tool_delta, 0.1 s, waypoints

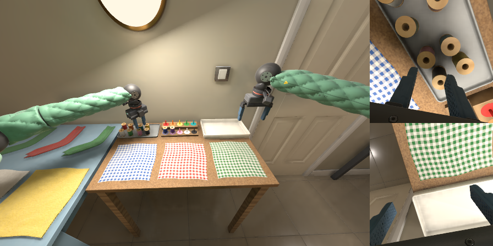R 335 339 520, 0 100 0, -100 0 -4, 110. L -273 451 611, 0 100 0, 62 0 79, 41. Base. Camera 534, 0 58 81, 100 0 0

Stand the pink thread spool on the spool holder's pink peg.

R499500500 L516488510500500502500 B500501500
